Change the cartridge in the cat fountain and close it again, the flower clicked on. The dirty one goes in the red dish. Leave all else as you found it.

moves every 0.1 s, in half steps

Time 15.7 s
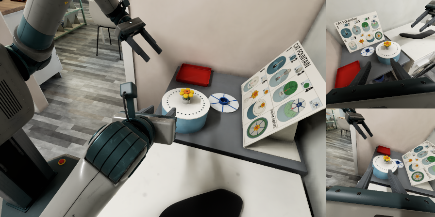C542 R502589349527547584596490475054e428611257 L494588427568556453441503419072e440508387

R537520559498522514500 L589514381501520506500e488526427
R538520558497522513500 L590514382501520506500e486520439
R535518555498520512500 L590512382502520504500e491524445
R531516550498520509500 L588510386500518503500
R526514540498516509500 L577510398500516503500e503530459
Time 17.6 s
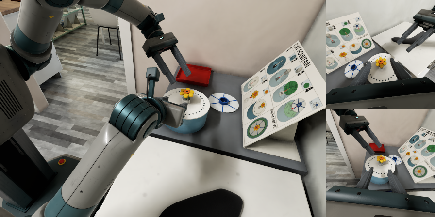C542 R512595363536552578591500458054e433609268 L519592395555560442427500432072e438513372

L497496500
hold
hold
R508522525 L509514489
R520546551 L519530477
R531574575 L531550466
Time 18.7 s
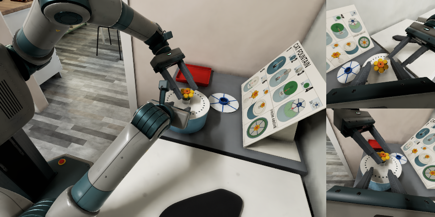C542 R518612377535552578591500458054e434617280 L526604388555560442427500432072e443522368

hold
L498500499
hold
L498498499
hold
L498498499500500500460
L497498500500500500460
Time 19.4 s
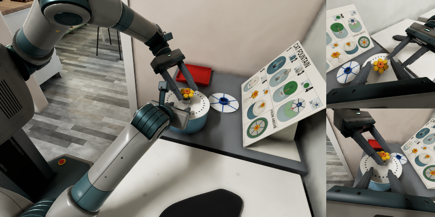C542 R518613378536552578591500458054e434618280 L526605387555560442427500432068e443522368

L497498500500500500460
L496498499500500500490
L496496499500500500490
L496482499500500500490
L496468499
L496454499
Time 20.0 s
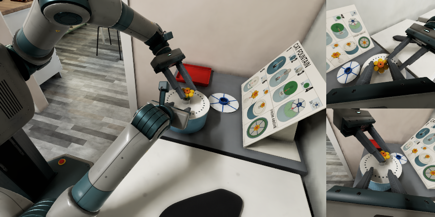C542 R518613378536552578591500458054e434618280 L526603387555560442427500431051e442522368

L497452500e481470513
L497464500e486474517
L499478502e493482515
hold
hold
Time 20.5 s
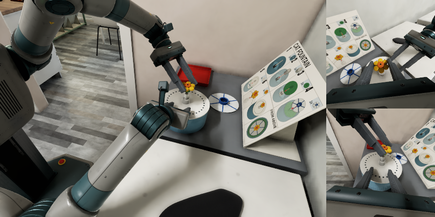C542 R518613378536552578591500458054e434618280 L526597387555560442427500431052e439517370

hold
hold
hold
R501492506 L506498531500498500500
R502484510 L515498567500496500500
R506480518 L524500609500494500500e550502578
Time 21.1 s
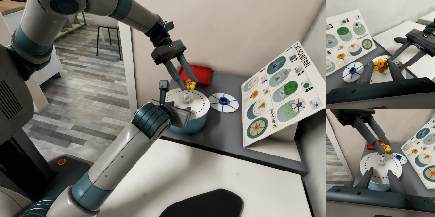C542 R518612378536552578591500458054e434617281 L528597393555560443428500431051e441517372

R508480525 L529504634500490500500e558506596
R511486530 L530522642501488498500e563516602
R514490533 L529544636501488498500e569532599
R516494534 L526578618501488498500e572552586
R516498534 L523606594500488500500e572568573
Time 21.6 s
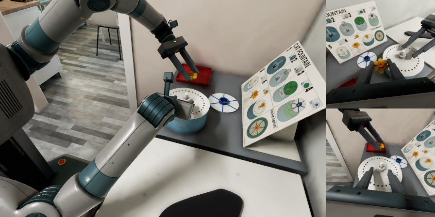C542 R521610384536552578591500458054e436614286 L534605419559560446433500426051e453520391

R515500536 L516624568500488500500e567578554
R513502534 L508626546500488500500e559582539
R511506530 L503612528501492498500e549576525
R509508523 L500592516e540568518
R504506514 L498568506e529552512
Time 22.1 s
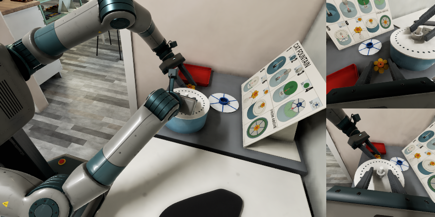C542 R524611391536552578591500458054e438612292 L536628427562560450437500422051e464534399

R501502506 L499546502
hold
hold
L496502499
hold
hold
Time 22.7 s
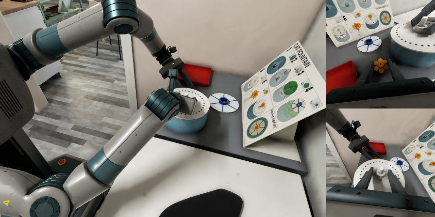C542 R525612391536552578591500458054e438612293 L536633427563560450437500422051e466538400

R498498499500500500460 L497498500500500500520
R498498499500500500460
R498498499500500500460
hold
R496494499
R496474499
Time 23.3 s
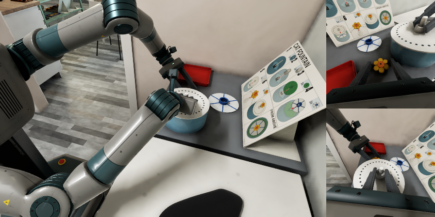C542 R525612391536552578591500458031e438612293 L536633427562560450437500422071e466538400

R496450499 L497494497
R497426500 L492478504
R497416495 L486458507
R503414471501504498500 L480432509
R507422441501508498500e505454465 L476414504
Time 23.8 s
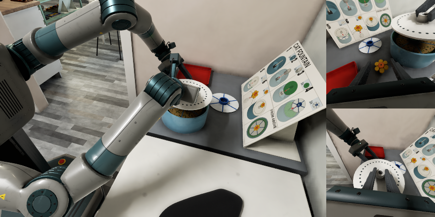C542 R525598390536552577590500457031e440604294 L534627428563560450437500422071e465535400

R514442405501512498500 L472404484
R519466380500516500500 L468402460e450434461
R522484367500518500500 L463412435498502499500
R522494362500518500500 L461424418
R523498360500518500500 L457440404
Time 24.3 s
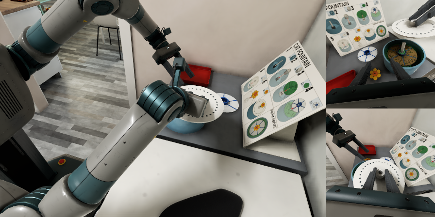C542 R529593366545552573585500448031e438602280 L528610419563559450437500422071e455522392

R523498360500518500500 L456454396498502499500e441468412
R523498360500518500500 L455470392498502499500e441478412
R522498365500518500500 L455482395e445486415
R519498380498516499500 L459490409498502499500
R515498403498514499500 L466494428
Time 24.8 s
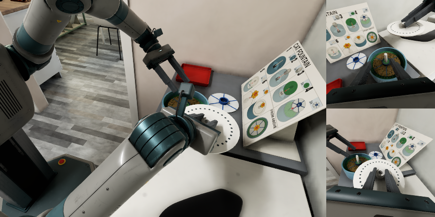C542 R534593340553552567579500438031e434603266 L520605399563558449437500423071e443517374

R510498438 L479496454
L488498477
R501498490
hold
hold
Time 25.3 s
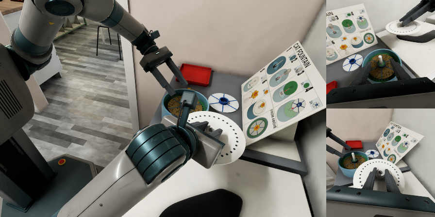C542 R536593334555552565577500436031e432603262 L518605395563558448436500423071e439517369

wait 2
L508516491
L520534483
L530554473e530544492
L536560470
L531558472
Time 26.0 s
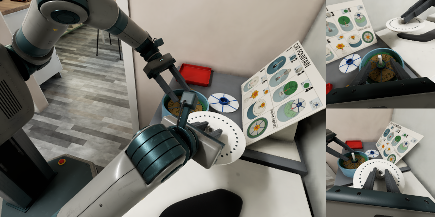C542 R536593334555552565577500436031e432603262 L522612391562558448436500423071e443522368

L525546476
L516530484
L506514492
hold
L497500500
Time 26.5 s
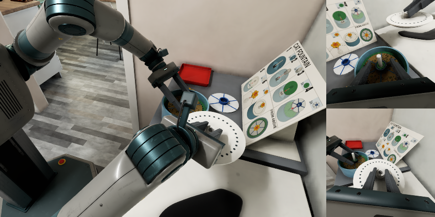C542 R536593334555552565577500436031e432603262 L526618388563558448436500423071e446527366

hold
hold
L497498500500500500460
L497498500500500500460
L497498500500500500460
L497498500500500500460
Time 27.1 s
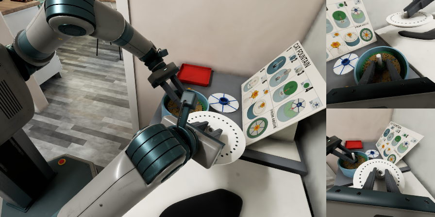C542 R536593334555552565577500436031e432603262 L526618388563558448436500423041e446528366

L497498500500500500490
L497498500500500500490
L499482502500500500490
L500452500e483474504
L500420500e467446514
L497396500e451414534
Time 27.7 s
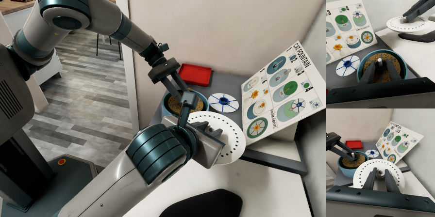C542 R536593334555552565577500436031e432603262 L526611388562558448436500423041e443524367

L500390516500498500500e449408549
L508396540500494500500e460422555
L518418575500488500500e484450557
L528448607500480500500e510474560
L534474628498476499500e530492564
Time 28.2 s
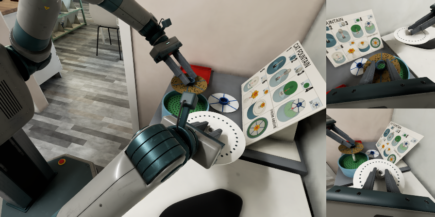C542 R536593334555552565577500436031e432603262 L529595399566559453442500419041e436509377

L535488639498474499500e540502567
L536496642500472497500e543508570
L536498644501472498500e543510570
L534504643501472498500e543516570
L536510642500472500500e545522568
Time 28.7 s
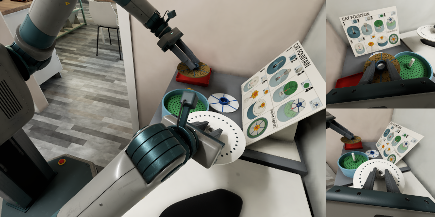C542 R536593335555552565577499436031e432603262 L536595427573558465457500410041e444510391

L535524639500472500500e549532567
L534538635500470500500e551540564
L531554628501470498500e555548559
L528568622501470498500e558558556
L526578615501472498500e559566554
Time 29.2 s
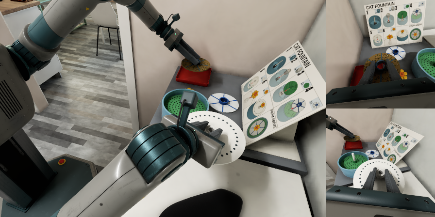C542 R536593335555552565577499436031e432603262 L543604453579558480475500403041e453517404

L524584611501472498500e559572551
L523580600501474498500e552570546
L518570585500478500500e545564540
L513550560500484500500e531548528
hold
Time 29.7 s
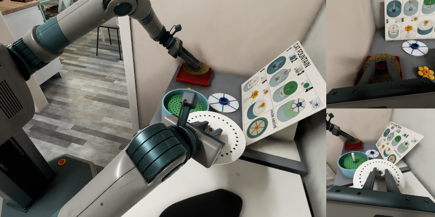C542 R536593335555552565577500436031e432603262 L548619471581558492490499400041e463529414

L500510513
L497500503
hold
hold
L497526500
L496552499
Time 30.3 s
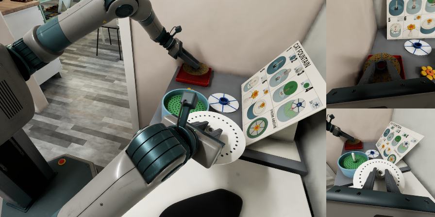C542 R536593335555552565577500436031e432603262 L548620472581558493491500400041e464530415

L496566499e526550506
L497556497e522544505
L496536499e515528504
Le509518502
hold
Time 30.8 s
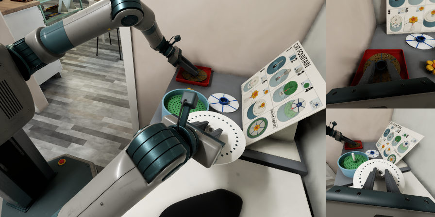C542 R536593335555552565577500436031e432603262 L548631472581558493491500400041e467537416

hold
hold
hold
L498496499500500500531
hold
hold
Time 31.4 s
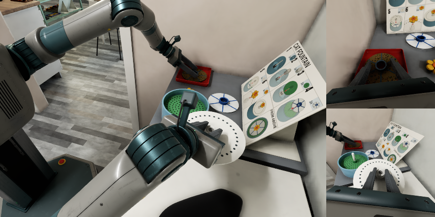C542 R536593335555552565577500436031e432603262 L548631472581558493491500400072e467538416

hold
L497482495
L493456486500502500500
L501442462501510498500e481464482
L517448423501524498500
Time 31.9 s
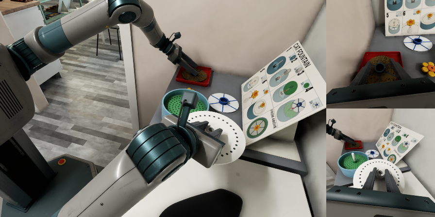C542 R536593335555552565577500436031e432603262 L548625469581558491489500401072e466534415

L535464389500536497500
L549482366498546499500e503510474
L554490357498548499500e508518478
L554492355498548499500e514536465
L553492352498548499500e518550453
